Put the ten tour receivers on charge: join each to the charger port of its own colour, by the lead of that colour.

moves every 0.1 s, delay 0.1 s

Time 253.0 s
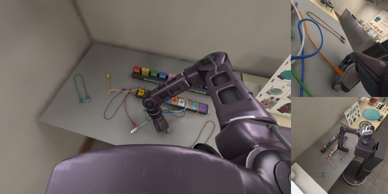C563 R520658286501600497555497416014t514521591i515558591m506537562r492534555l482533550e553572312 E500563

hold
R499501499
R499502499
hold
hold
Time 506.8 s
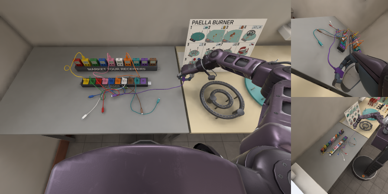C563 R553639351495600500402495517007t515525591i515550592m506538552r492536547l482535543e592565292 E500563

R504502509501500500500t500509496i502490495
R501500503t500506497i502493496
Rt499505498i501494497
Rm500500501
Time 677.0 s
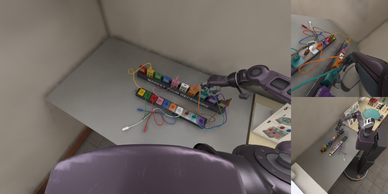C563 R577628325493600499413495549008t515525591i515554592m506536562r492534555l482533550e612560257 E500563

Rl501500500
hold
Rt500504500i501495500
R499500500
Ri501495500
Ri500497500
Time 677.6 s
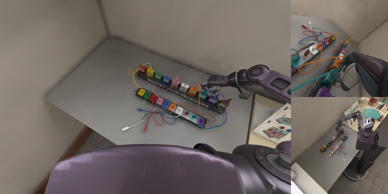C563 R577628325493600499413495549003t515528591i515551592m506536562r492534555l482533550e612560257 E500563

R499500500t500501500
hold
Rt500504497i501494497m500500499r500500499
Rt499502500i500499500m499500500r500500501
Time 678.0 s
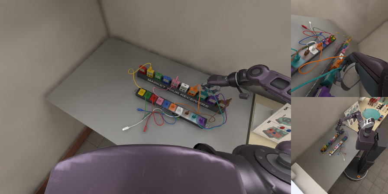C563 R577628325493600499413495549000t515529591i515548592m506536562r492534555l482533550e612560257 E500563

Rt500505498i501495498m500500499r500500499
Rt500500501i500502501m500500501r500500501
R499501500i500502501
R499503500i499503501
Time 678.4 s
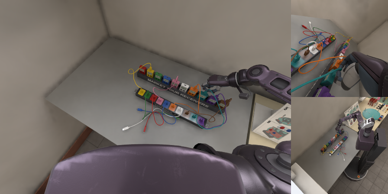C563 R577628325493600498413495549000t515532590i516546591m506536562r492534555l483533550e612560257 E500563

R499503500
Ri499500500
Ri500499500
R499501498
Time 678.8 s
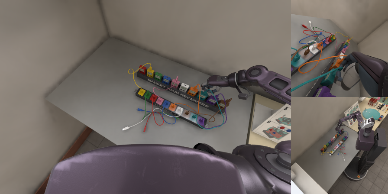C563 R577629325493600499413495549000t515531591i515549592m506536563r492534556l483533550e612561257 E500563

R499503498
R499505499
R499505500
hold
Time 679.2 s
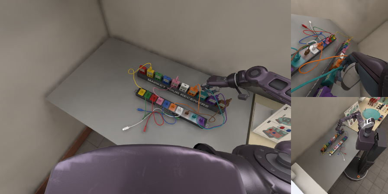C563 R577630325493600499413494549000t515532590i515548591m506536563r492534556l483533550e612561258 E500563

hold
R500502500t499488501i499512500
R500499500t499485501i498514500
R500498500t499484501i498514500
R499497500t500493501i500504500
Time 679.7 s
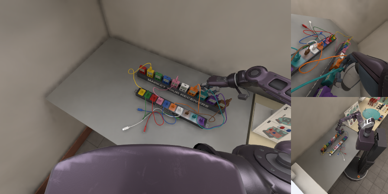C563 R577630325493600498413495549010t514524590i514556591m506536563r492534556l483533550e612561258 E500563

R498496499t500501500i500498500
R498495499t500504500
R499495500
R499494500
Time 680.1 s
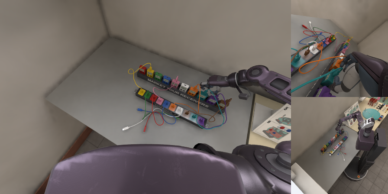C563 R577628325493600499413495549017t514519591i514559591m506536563r492534556l483533550e612560257 E500563

R499487501
R498478500
R496470497501500499500
R493466491502500499500
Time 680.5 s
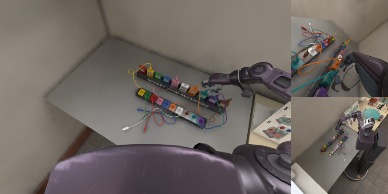C563 R577622325493600499413495549015t514520591i514559591m506536563r492534556l483533550e613557255 E500563

R489468482503500498500
R486474477503500498500
R489485482
hold
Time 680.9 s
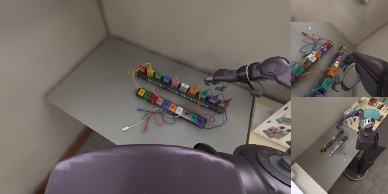C563 R573612320496600502413495549015t514520591i514559591m506536563r492534556l483533550e615551249 E500563

hold
hold
hold
hold
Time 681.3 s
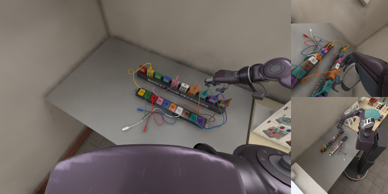C563 R572610318496600502413495549015t514520591i514559591m506536563r492534556l483533550e615550247 E500563

B500500501
B499500507
B496500520
B493499534
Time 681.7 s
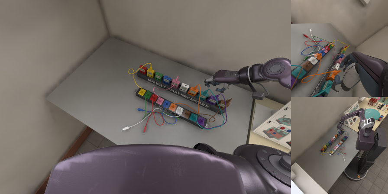C563 R572610318496600502413495548015t514520591i514559591m506536563r492534556l483533550e615550247 E500563

B491499547
B489498557
B487498565
B486498571
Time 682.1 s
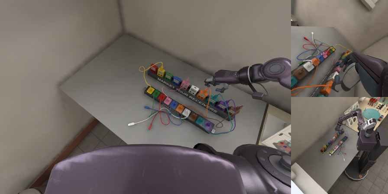C563 R572610318496600502413495548015t514520591i514559591m506536563r492534556l483533550e615550247 E500563

B486498572
B486497571
B487497568
B488498562
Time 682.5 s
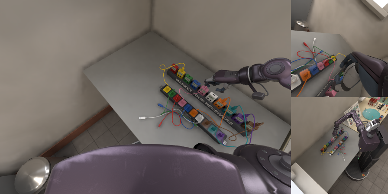C563 R572610318496600502413495548015t514520591i514559591m506536563r492534556l483533550e615550247 E500563

B490499553
R498499500 B492499542
B494499529
B497500515
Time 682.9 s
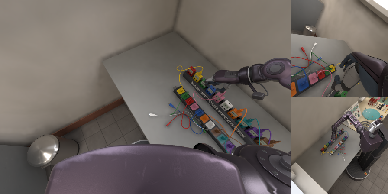C563 R572610318496600502413495548015t514520591i514559591m506536563r492534556l483533550e615550248 E500563

hold
hold
hold
hold
